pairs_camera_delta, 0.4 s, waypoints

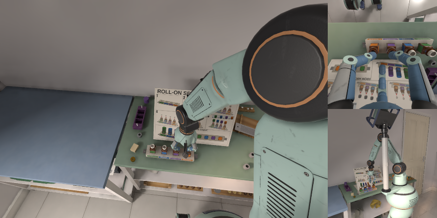R 91 173 675, 2 63 77, -80 -45 39, 33, tips 0 -24 146, 22 13 146, -21 12 147. Base. Camera 1562, 0 -62 -78

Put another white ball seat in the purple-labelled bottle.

position x=+1 y=+0 z=+0 grip=+1 index index_x=+0 index_y=+0 index_z=+0 middle middle_x=-1 middle_y=+0 middle_z=+0 | base forward=-1 left=-63 turn_left=+0.0
